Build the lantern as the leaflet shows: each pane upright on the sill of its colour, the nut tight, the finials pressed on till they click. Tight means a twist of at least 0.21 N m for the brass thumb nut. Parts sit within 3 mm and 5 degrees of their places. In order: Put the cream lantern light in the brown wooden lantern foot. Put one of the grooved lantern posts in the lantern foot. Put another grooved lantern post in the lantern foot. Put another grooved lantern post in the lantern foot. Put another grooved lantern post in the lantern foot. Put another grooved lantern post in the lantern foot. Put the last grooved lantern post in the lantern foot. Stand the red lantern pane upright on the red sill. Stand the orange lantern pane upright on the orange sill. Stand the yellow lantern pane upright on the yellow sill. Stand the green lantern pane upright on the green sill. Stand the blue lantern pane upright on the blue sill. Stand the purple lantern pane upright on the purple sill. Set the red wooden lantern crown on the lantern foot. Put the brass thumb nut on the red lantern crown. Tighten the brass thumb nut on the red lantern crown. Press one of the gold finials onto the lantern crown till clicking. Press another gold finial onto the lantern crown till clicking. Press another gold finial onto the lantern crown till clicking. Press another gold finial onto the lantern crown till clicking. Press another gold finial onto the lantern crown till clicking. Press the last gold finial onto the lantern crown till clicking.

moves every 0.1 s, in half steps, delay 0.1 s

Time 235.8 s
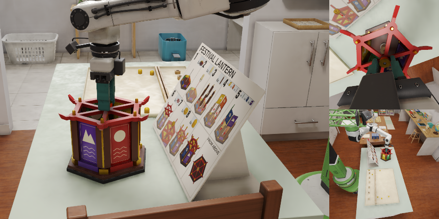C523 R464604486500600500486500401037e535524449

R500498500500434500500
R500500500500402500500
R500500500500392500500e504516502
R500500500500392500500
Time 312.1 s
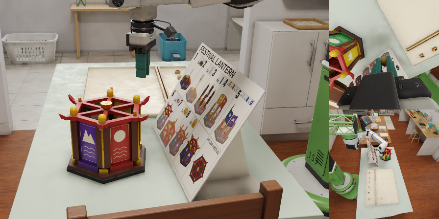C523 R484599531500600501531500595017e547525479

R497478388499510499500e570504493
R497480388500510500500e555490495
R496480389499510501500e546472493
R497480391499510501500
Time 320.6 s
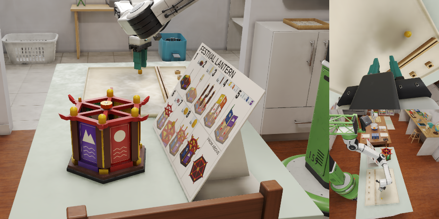C523 R477629650500600499548501588031e486564568

R494520588
R494516573
R496512555
R496504531
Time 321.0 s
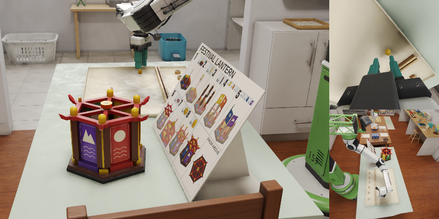C523 R477634670500600499548501588031e488563590

hold
hold
hold
hold
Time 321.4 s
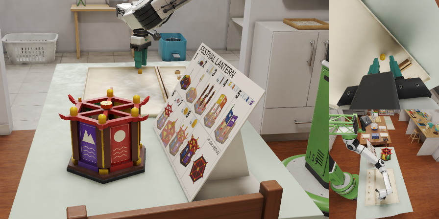C523 R476634672500600500548500588031e488563592

R500500500
R499504499
R497512497
R497520494500500497500
R497524494
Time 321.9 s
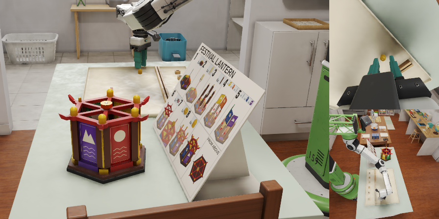C523 R476635672500600500548500588031e488563591

R499524496
R500522497
R500516500
hold
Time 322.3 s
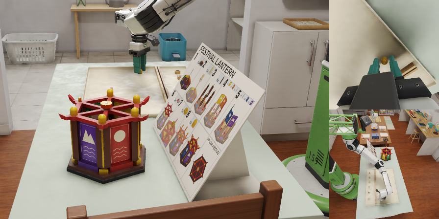C523 R476641671501600500548500588031e490565591

hold
hold
R500500500500500500469
hold
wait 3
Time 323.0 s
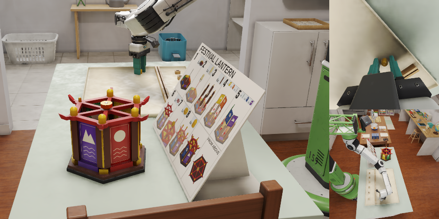C523 R475642671501600500548500588026e490565592

hold
hold
hold
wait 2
R500484494
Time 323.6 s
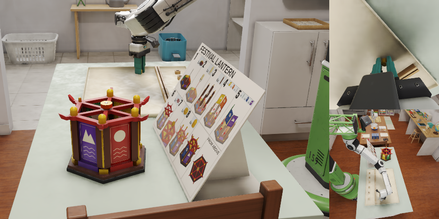C523 R475642671501600500548500588017e490565592

R498468486
R493462457e481490450
R487462427
R483464404500500500500
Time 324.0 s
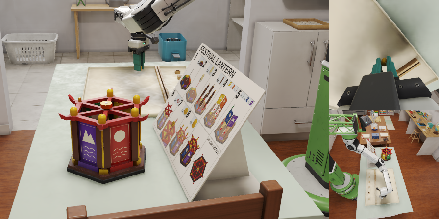C523 R474634663500600500548500588017e487564581

R483468396
R484472392e498498395
R483474390e503492397
R482474392e510490398
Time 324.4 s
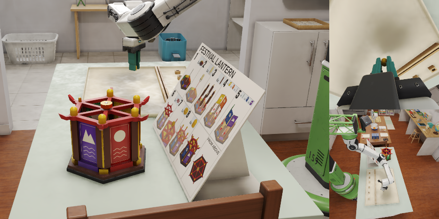C523 R471629643500600501548499588017e486565564

R482476392e517490403
R482476392e521488405
R483476390e525484406
R482474392
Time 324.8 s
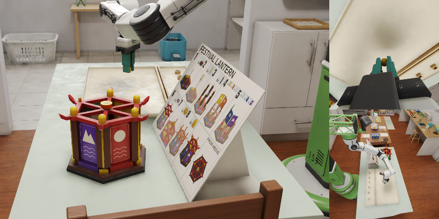C523 R466623617500600501548499588017e491562538

R482474392
R482476392
R483476393e536472421
R483474393
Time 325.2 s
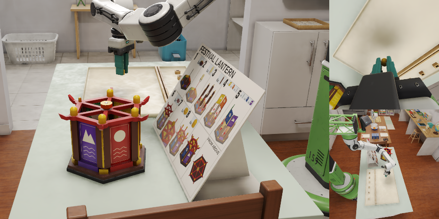C523 R463619597500600501548499588017e497559524

R482474392
R482476392
R480476393
R481476395e542466445
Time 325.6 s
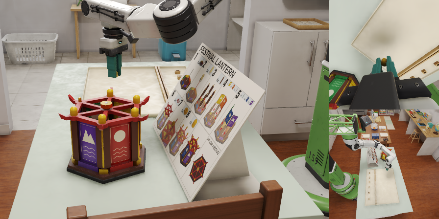C523 R459613573500600501548499588017e506553508

R483474393
R483474393499502501500
R480476393
R480476393
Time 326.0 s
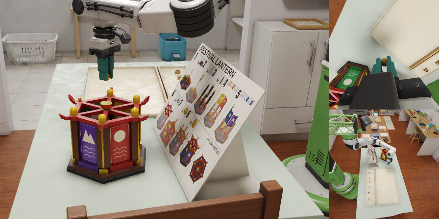C523 R455608551500600500549500587017e516546497

R483476393e534468469
R483474393e529468473
R483474393e525470477
R483476393e521474481
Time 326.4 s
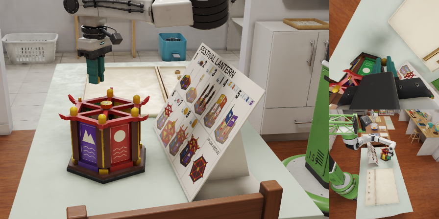C523 R450602525500600500549500587017e525539489

R481476395e518474484
R484476403
R486480415
R489484432
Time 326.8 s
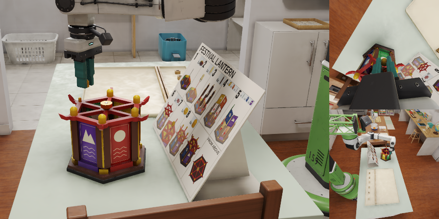C523 R447598506500600500549500587017e527535487

R491488449
R495492472
hold
hold
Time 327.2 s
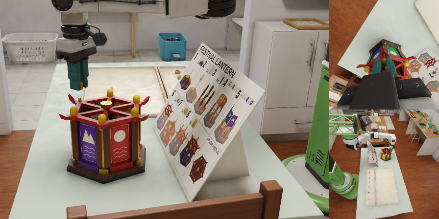C523 R445596496500600500549500587017e527533486

hold
R500512500
R500522500
R499526501
R499524501
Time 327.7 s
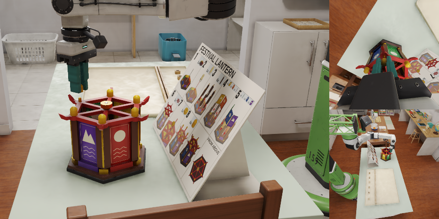C523 R445599496500600500549500587017e527535487

R500520500
R501516499e499504501
R500514500e499502501
R500514500e499502501
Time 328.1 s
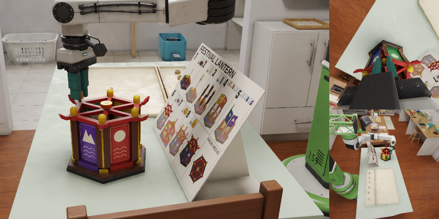C523 R445603496500600500549500587017e527536487

R501510501
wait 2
R500508500
R500512500
R500516500
